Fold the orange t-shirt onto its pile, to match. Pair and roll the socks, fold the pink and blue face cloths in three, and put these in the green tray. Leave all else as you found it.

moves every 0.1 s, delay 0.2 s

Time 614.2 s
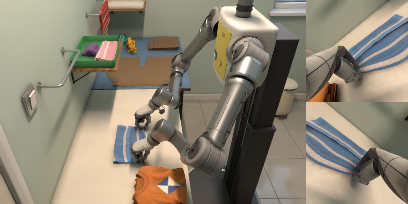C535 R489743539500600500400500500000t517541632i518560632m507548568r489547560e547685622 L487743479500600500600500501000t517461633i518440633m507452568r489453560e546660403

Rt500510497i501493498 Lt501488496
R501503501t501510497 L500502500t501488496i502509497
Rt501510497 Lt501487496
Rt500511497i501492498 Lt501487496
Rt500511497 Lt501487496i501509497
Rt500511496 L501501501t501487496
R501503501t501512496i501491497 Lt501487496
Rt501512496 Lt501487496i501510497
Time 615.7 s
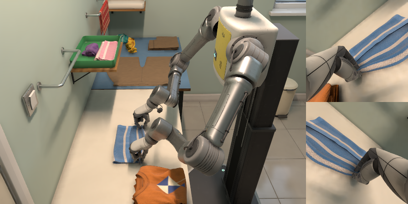C535 R487741539505600500400505500000t517540633i518559633m507548568r489547560e545685621 L486741478505600500600495500000t517460634i518441634m507451567r488453560e544658402

R486486501504499488500t501513496i502491497 L491486501501500488500t501486495
R481489499505499487500t501513496i502490497e468483485 L487488500502500487500t501486495
R478490498505499487500t501513496 L485490499502499486500t501486495
R478490499505498487500t501513495 L485490499502499486500t501485495e476478508
R479490500505498487500t501514495i501489496 L487490500502500487500t501485495e476479510
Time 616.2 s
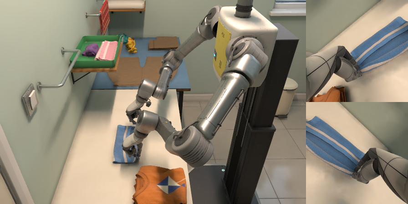C535 R481734539527596505404527499000t517541634i518559634m507548568r489547560e534678618 L482734478526597502597474501000t517460634i518442634m507451567r488453560e534649403

R481492499505498487500t501514495 L487492501502500487500t501485495
R484497499505498487500t501514495 L486497501502499487500t501485495
R485500499505498487500t501514495 L485500500502498487500t501485495
R485502500505497487500t501515495 L485501500501499486500t502485495i502511496
R485502500504497487500t501515495 L485501500501499486500t502485495
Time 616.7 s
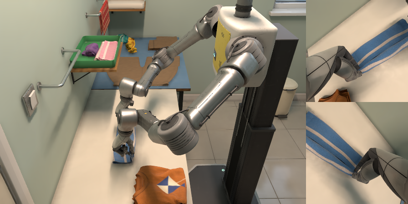C535 R472731539549586515413550499000t517541634i518559634m507548568r489547560e520670607 L475731478549587506587451501000t517460634i518442634m507451567r488453560e523639408

R485502500504497487500t501515495 L485501500502499487500t501485495
R487504500503498489500t501515495 L488504500501499488500t501485495
R492508500502499490500t501515495i502489496 L492509500500500490500t501485495i501512496
R495512500501500491500t501515494 L495512501500500491500t501485495
R495513501500500492500t501515494 L496513501500500491500t502484495
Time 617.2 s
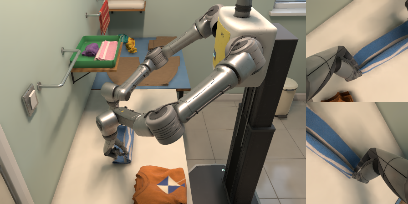C535 R465733539567570523428569500000t517541634i518559634m507548568r489547560e511662592 L468733478568572509573431501000t517460634i519442634m507451567r488453560e514638419

R497509501500500494500t502515494 L497509501500500493500t502483494
Rt502515495 L499504501t502482494i502512495
R501500501t502515495 Lt502482494
Rt502515495 Lt502482494
Rt502515495 Lt502482494
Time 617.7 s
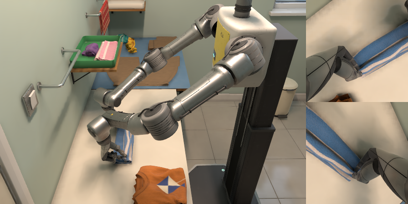C535 R463738539575562523436577500000t517540634i518558634m507548568r489547560e509659579 L466737478576564510564423500000t517461635i518443634m507451567r488453560e510643428

Rt502515495 Lt502482494
Rt502515495 Lt502482494
Rt502515494 Lt502482494
R502498501t502515494 Lt502482494
Rt502515495 Lt502482494
Rt502515495 Lt502482494
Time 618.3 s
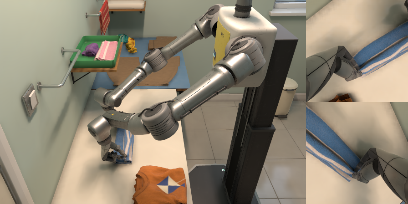C535 R463738539575562524436577500000t517541634i518558634m507548568r489547560e509659579 L466737478576564509565424501000t517461635i518443634m507451567r488453560e510643428

Rt502515495 Lt502482494
Rt502515494 Lt502482494
R499498501t502515494 L500498501t502482494
R497498501t501514495 L499498501t502483494
R498497501t501513496i501491497 L500497501t501487495i501508497m500500502r501501502
R501497501t501513496 L502497501t500495498i500501500m499501507r501501505
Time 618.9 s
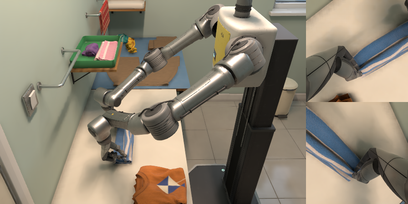C535 R462737539575562523436577500000t517540634i518558634m507548568r489547560e509659579 L466737478576564509565424501000t517460635i518443634m507451567r488453560e510643428

R503497501t501509497i501495498m500500502r500499502 L503497501t500502499i499494501m499501511r501503509
R504497502t500503499i500501500m500500505r500497507 L503497500t500500499r500501507
R503497502t499495500i499508501m500497509r500499507 L503497500t499504500i499492501m500500505r500501505
R503497501t499497500i499505502m499499509r501497508 L503497501t500502500i500496500m500500502r500501503
R503497501t499493500i499508501r500499505 L503497501t499505500i499495500m500500502
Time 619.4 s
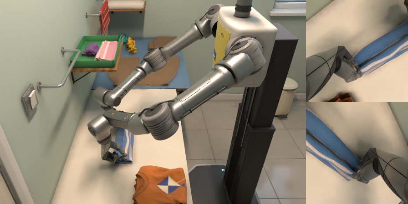C535 R462737539574562524436577500000t517540634i518560634m507548571r489545565e509658579 L466736478576564509565424501000t517462634i517437635m507453578r489455569e510642428

R504497501t499497500i499502500m500501504 L503497501t500502500i500499500
R504497501t499495500i499504500 L503497501t499505500i499496500
R502497501t499495500i499505500m500500501 L501497501t499505500i499495500
R495497502 L495497500
R488498501i500503500 L488498501
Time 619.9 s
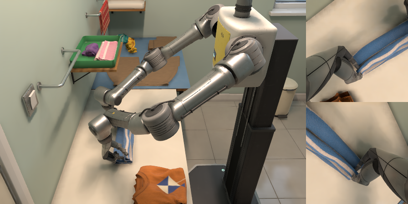C535 R463736539575562524436577500008t516533634i516568635m507547580r489543571e509659581 L467735478576564509565424501009t516467634i517432635m507452580r490457571e511642427

R484499500 L484499501e489500521
R483499500t500499500i500501500 L483499500t500501500i500498500
R484497501499500504500i500502500 L482497500500500504500
R485495501499500509500t500499500 L483496501500500508500t500502500i500498500
R485495502499499511500t500498500i500502500 L484495501499500510500
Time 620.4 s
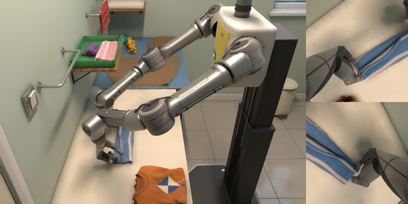C535 R455736539575562523436577500014t515529634i516572635m507547580r489543571e507653569 L459735478576564510565424501014t515471634i516428635m507452580r490457571e508641433

R487495502499499511500 L486495501499500510500t500502500i500498500
R495495500500499512500t500498500i500502500 L493496500500501512500
R505495500500499514500e503514541 L502496500500501514500t500502500i500498500
R512495500499499514500t500498500i500502500 L508496500500501515500i500498500
R513495500498499514500 L509495501501501515500t500502500i500498500
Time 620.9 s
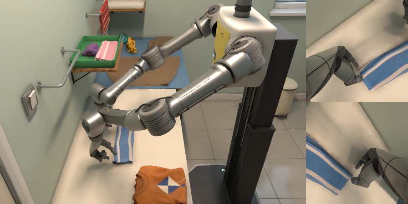C535 R448734539560576524422563499017t515527634i517574635m507547580r489543571e506654576 L452734477562578508578437500018t515473634i517426635m507452580r490457571e508640430

R512495500498498514500t500498500i500502500 L508495501501502514500t500502500i500498500
R511496500499498514500 L508496501501502514500t500502500i500498500
R511497500499499514500t500498500i500502500 L507496501500502515500t500502500e514504483
R511497499499499514500 L508497501500501515500t500502500i500498500
R511496500499498515500t499498500i499502500 L508497501501501514500t500502500
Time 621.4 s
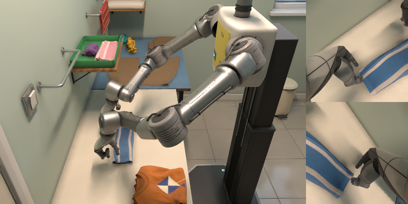C535 R452733538537590524408540495021t514525634i517576635m507547580r489543571e511662596 L454732478540591508592460497022t514475634i517423635m507452580r490457571e516639416

R511496500499498515500 L509497500501502514500t500502500i500498500
R512497500499499514500t500497500i500503500 L508497501501502515500t500502500
R510497499499499513500i500502500e508506511 L507497501501501514500
R507499500500499508500 L505499500500501508500i499499500
R503500501500499503500
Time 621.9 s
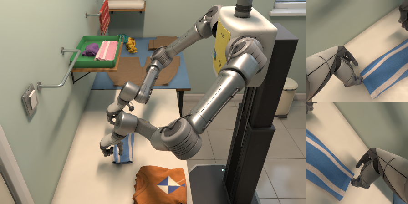C535 R456731537512597523401514492025t514522634i517580635m507547580r489543571e518668605 L457731478514599508599486494025t514478634i517421635m507452580r490457571e526644408

hold
hold
R504499501498494502500t500499500i500501500 L504499502500506503500t500501500i500499500
R507498501497487504500 L507498502501513506500t500502500i500498500
R509498501496484504500t500498500i500502500 L509499502501516506500t499503500i500498500
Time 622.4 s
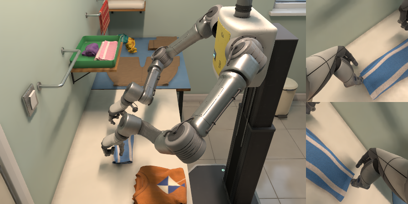C535 R457731537506597523401509490026t514521634i516580635m507547580r489543571e519668607 L457731478510599508599491492026t514479634i516420635m507452580r490457571e529647406

R508499501495484504500 L508499503501516506500t500502500
R507500501495484504500t500497500i500503500 L507499502500516506500t500502500i500498500e504496494
R508500501495484504500t500499500i500501500 L507499502501516506500e504495494
R508499501495485504500t500497500i500503500 L507499502501516506500t500503500i500497500e504495494
R508499501495485504500t500499500i500501500 L508500502501515506500t500502500i500498500
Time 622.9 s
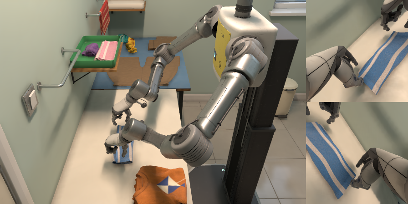C535 R460731537493599516407499462030t513519634i517583635m507547580r489543571e522668618 L460731479500600507593502464030t513481634i516417635m507452580r490457571e534646402

R508499501495484504500t500497500i500503500 L508500502501515506500t500503500i500497500
R508499502496484504500t500499500i500501500 L508500502501516506500i500499500
R507500502496484504500t500497500i500503500e504492517 L507499501501516506500t500503500i500498500
R506500501495484504500e502491515 L507499501501516506500i500498500
R504500502496485502500 L505500501500515504500
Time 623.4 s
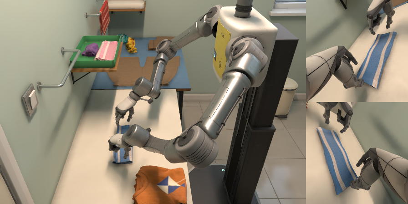C535 R463731536483598505422489438034t513516634i516586635m507547580r489543571e526666629 L464731479491599510578513439035t513485634i516414635m507452580r490457571e537645399

R502501503498485500500 L503500501499515502500
R501500502499485499500 L501500502499515502500
R500500502500484499500 L501500501499515502500
R501500502500484499500 L502500501500515501500
R501500502499485499500 L501500500500514501500
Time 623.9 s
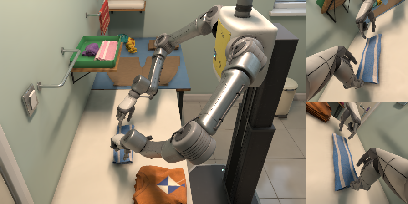C535 R465731536480598495443485419037t513514634i516588635m507547580r489543571e524659635 L465732480488599512557517420038t513486634i516412635m507452580r490457571e534640398

R501500501499485499500 L502500501499514502500
R501500502499485499500 L502500501499515502500
R501500502500485499500 L501500501499515501500
R501501502500485499500 L501500501499515501500
R501500501500485499500 L502500501499515502500
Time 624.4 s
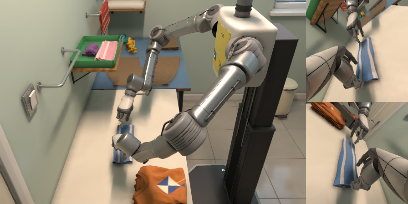C535 R465732537483598489468484407037t513514634i516588635m507547580r489543571e516647635 L465732480488598514533517407038t513486634i516412635m507452580r490457571e527634401

R501500502500485499500 L502500501499515502500
R501500502500484499500 L502500501499515502500
R501500502500485499500 L501500501499514501500
R501499501500491499500 L501500501499509500500
hold
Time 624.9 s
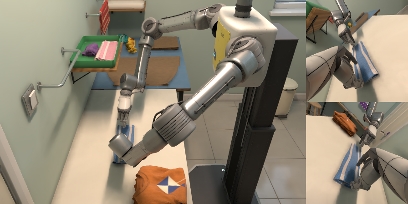C535 R465733537488598485495484401037t513514634i516588635m507547580r489543571e506632628 L466733480489598516506516402038t513486634i516412635m507452580r490457571e520629406

hold
hold
hold
hold
hold
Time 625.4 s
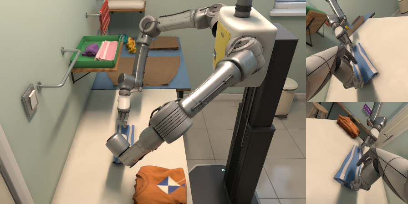C535 R465733537489598485500484401037t513514634i516588635m507547580r489543571e503628625 L466733481490598516501516401038t513486634i516412635m507452580r490457571e518628409

hold
R502512504 L502512501
R502523507 L503523501
R502519506499499500500 L503519501
R501507502
R502500500500500500500
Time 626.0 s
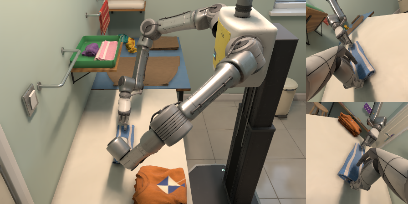C535 R465739539490598484500484401037t513514634i516588635m507547580r489543571e504632624 L466739481490598516501516401038t513486634i516412635m507452580r490457571e518632410

hold
hold
hold
R500503501 L501502501
R500506501 L501505501
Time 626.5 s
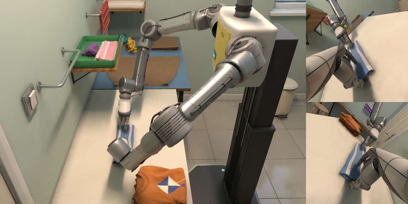C535 R465739539490598484501484401037t513514634i516588635m507547580r489543571e504634624 L466739481490598516501516401038t513486634i516412635m507452580r490457571e518634410

R501507500 L501506500
R500506500 L501504500
L501500500
R501502501 L501499500
L500500500
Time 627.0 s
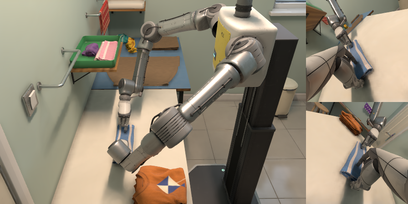C535 R465742539490598484501484401037t513514634i516588635m507547580r489543571e504636622 L466742481489598516501516401038t513486634i516412635m507452580r490457571e518636411

L500501501
L501501501
Rt500499500
hold
Rt500501500i499498500 Lt500499500i500502500
R501502500498500500500t500502500i500497500 L501501501501500501500t500497500i500503500
R501502499t500507500i500492500m500500497r500500498 L501500502502500501500t501490500i501510500m500501498r500500498
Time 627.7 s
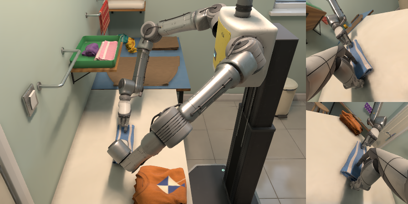C535 R465742539490598485501485401037t513514634i516588635m507547580r489543571e504635622 L466742481489598515501515401038t513487634i516412635m507452580r490457571e518636412

R501501498497500500500t501513499i502488499r500500497 L501501503503500500500t501484498i501515498m500500496r500500497
R501501497t501514499i501488499m500500496r500500497 L500501503t501482498i502517498r500500497
R501501498497499500500t501516497i501485497m500500497r500500497 L501500503502500500500t501485498i501515497m500500497r500500497
R501500498497499500500t501514498i501486497m500500497r500500497 L501499502502500500500t500489498i501512497m500500497r500500497
R501500498497500500500t500511498i501488497m500500497r500500497 L501500502502500500500t500493499i501509498m500500497r500500497
